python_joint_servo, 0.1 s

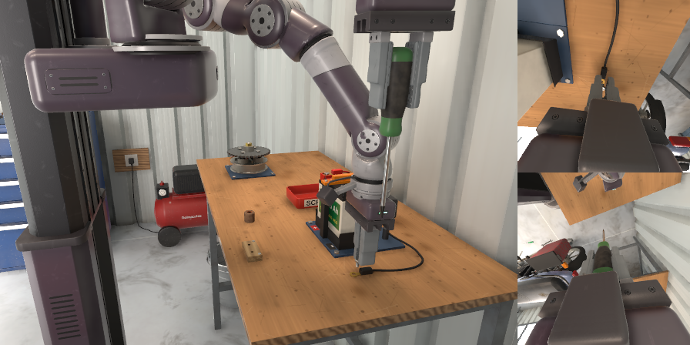R joints 30 -5 47 102 0 37 -112, 326 -344 345, 0 0 -100, 99 -15 0, 30. L joints -50 98 -6 49 0 39 46, 392 -206 41, 0 0 -100, -7 -100 0, 10. Torso joints 888. Base. Camera 63 -733 395, 23 92 -31, 97 -24 -1
right.servo_j([0.524, -0.096, 0.815, 1.780, 0.002, 0.640, -1.948])
right.gripper.move(0.030)
left.servo_j([-0.873, 1.703, -0.108, 0.857, 0.001, 0.689, 0.800])
left.gripper.move(0.010)
torso.move(0.888)
base.move(0.000, 0.000, 0.000)

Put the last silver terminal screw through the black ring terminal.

right.servo_j([0.524, -0.118, 0.825, 1.769, 0.002, 0.664, -1.948])
right.gripper.move(0.000)
left.servo_j([-0.878, 1.680, -0.095, 0.892, 0.001, 0.665, 0.828])
left.gripper.move(0.009)
torso.move(0.882)
